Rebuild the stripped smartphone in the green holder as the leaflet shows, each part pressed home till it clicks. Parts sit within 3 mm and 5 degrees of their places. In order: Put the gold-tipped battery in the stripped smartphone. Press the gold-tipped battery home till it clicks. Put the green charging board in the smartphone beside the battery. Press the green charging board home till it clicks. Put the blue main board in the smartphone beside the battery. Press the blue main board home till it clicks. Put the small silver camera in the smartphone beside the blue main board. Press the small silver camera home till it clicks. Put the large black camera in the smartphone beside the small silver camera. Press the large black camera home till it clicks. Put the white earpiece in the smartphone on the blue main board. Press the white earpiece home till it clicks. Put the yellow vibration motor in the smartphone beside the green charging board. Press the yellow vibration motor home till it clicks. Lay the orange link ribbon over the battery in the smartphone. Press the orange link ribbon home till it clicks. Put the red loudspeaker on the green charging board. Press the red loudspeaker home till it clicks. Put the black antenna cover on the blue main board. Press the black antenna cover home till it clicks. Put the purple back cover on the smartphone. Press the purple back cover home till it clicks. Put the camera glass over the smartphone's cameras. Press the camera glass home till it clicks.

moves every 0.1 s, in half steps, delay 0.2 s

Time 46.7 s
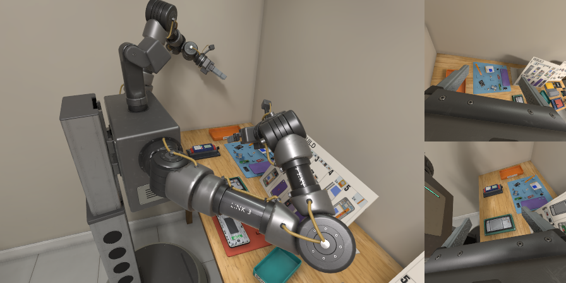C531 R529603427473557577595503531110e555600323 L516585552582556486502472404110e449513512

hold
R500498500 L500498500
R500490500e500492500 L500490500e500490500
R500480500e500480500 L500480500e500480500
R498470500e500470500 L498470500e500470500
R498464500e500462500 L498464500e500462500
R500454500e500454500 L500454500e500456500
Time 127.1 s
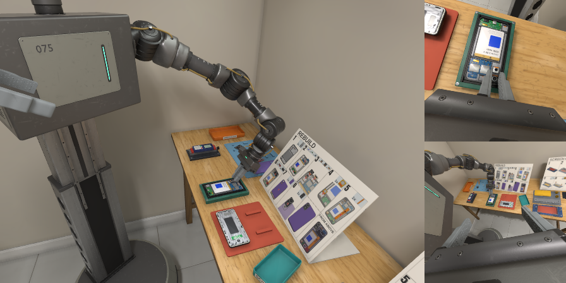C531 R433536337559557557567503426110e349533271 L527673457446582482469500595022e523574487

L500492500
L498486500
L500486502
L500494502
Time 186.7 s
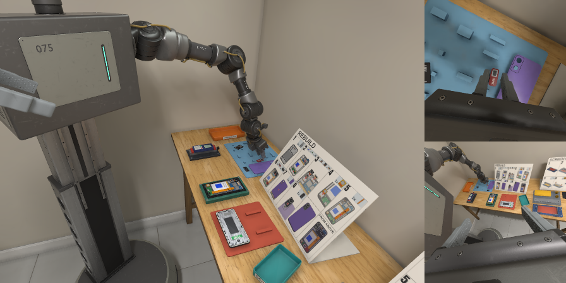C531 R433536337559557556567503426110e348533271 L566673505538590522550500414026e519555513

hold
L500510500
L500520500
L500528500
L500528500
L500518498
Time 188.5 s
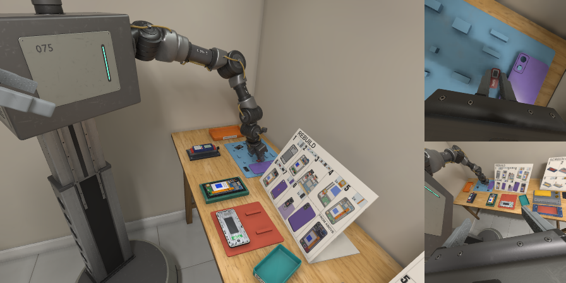C531 R433536337559557556567503426110e348533271 L566679505538590522551500414020e520560510

L500480500500500500495
L498460498e503466517
L497442495500498502500
L491440486497496504500
L481444472493488505500
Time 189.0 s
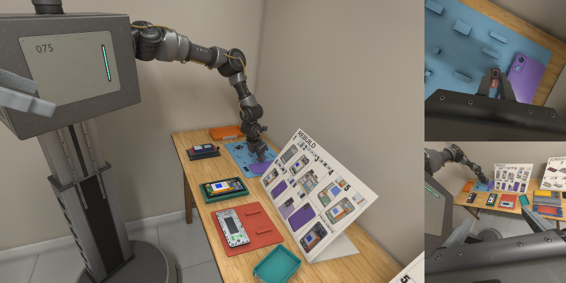C531 R433536337559557556567503426110e349533271 L566674505538590522551500414019e520554513

L469456451491482506500
L455474431486474509500
L444488417485470513500
L436496407485466515500
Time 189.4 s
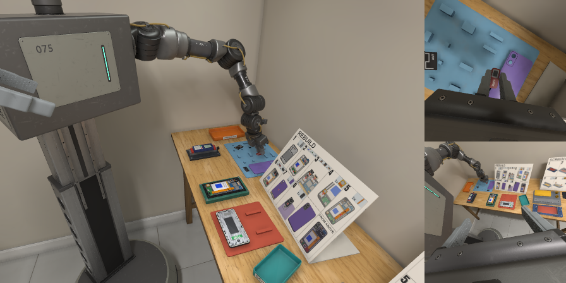C531 R433536338559557556567503426110e349533271 L562664498533592521558497419019e520549516

L433498408487464516500
L429498412488462516500e522512452
L428500415490462516500e523512448
L427498417495460515500
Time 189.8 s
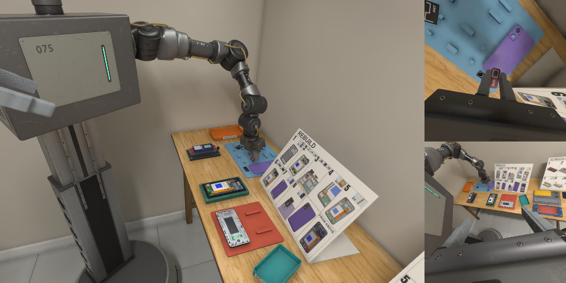C531 R433536337559557556567503426110e349533271 L550663481520596517576496435019e523551509

L425500421497460514500
L425498427501460513500
L424500431503460513500
L425500437508460512500
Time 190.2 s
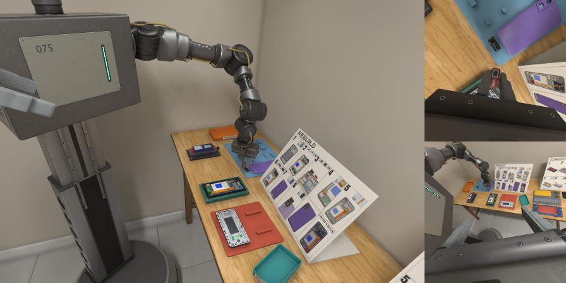C531 R433536337559557556567503426110e349533271 L535663465506598517590501457019e527555498

L426500442510462510500
L429500446513462507500e512518423
L431502449514462503500e514506413
L436502456516462499500e512502404
